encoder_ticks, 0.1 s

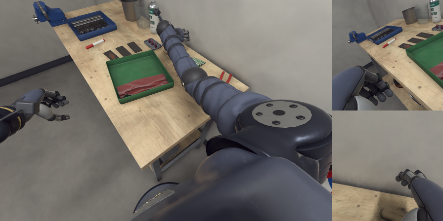R joints 57 21 0 41 -30 -66 96, 734 -571 69, 52 -17 -84, -13 -98 12, 96, tips 15 -36 107, 21 129 107, 4 130 108, -13 131 104, -31 124 84. L joints 101 49 -107 127 -138 47 -90, 509 60 159, 14 -36 -92, -94 25 -24, 36, tips 15 -21 124, 21 -73 126, 4 -73 125, -13 -73 122, -28 -75 109. Torso joints 727. Camera 107 -43 527, 45 -34 -82, -61 -80 0
2698,2290,2051,2519,1706,1299,3140,96,15,-36,107,21,129,107,4,130,108,-13,131,104,-31,124,84,3200,2605,836,3488,473,2581,1023,36,15,-21,124,21,-73,126,4,-73,125,-13,-73,122,-28,-75,109,727

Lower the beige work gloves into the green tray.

2746,2283,2034,2383,1681,1364,3187,96,15,-36,106,21,129,107,4,131,108,-13,130,105,-31,125,84,3200,2606,836,3490,473,2581,1023,36,15,-21,124,21,-73,126,4,-73,125,-13,-73,122,-28,-75,109,727
